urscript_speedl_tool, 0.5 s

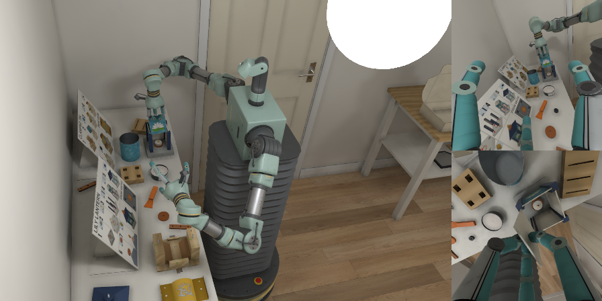R -239 1248 1666, 6 100 3, 68 -7 73, 0, tips 0 -6 146, 9 6 146, -6 3 146. L -131 1124 1152, -42 7 90, 88 -22 43, 142, tips 0 82 147, 71 -41 147, -71 -41 147. Base. Camera 1491, 6 65 76, 100 -9 0

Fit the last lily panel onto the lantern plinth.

speedl(in_tool([-0.007, 0.020, 0.009, 0.08, 0.05, -0.08]), a=5) # right
rq_move(255) # right
set_thumb([0.000, 0.000, 0.000]) # right
set_index([0.000, 0.000, 0.000]) # right
set_middle([0.000, 0.000, 0.000]) # right
speedl(in_tool([0.000, 0.001, 0.000, 0.00, 0.00, 0.00]), a=5) # left
rq_move(0) # left
set_thumb([0.000, 0.000, 0.000]) # left
set_index([0.000, 0.000, 0.000]) # left
set_middle([0.000, 0.000, 0.000]) # left
set_base([0.000, 0.000, 0.000])
